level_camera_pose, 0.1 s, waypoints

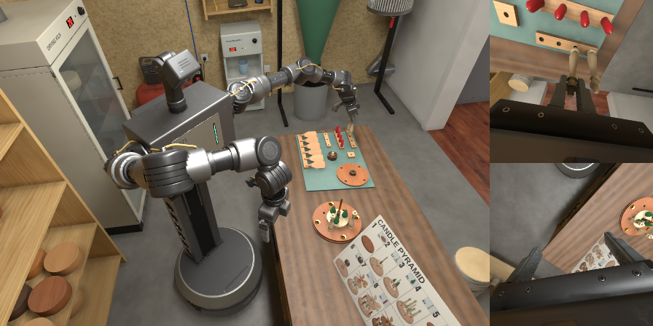R 28 798 531, 0 100 0, 48 0 87, 110. L 521 1078 1365, 34 94 1, -2 0 100, 18. Base. Camera 1219, -6 71 71, 100 8 0
R507699383500600500548500587110 L630770591534594501498500600018 B500500500

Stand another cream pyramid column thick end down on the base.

R507700383500600500549500587110 L630765589534594501498500600000
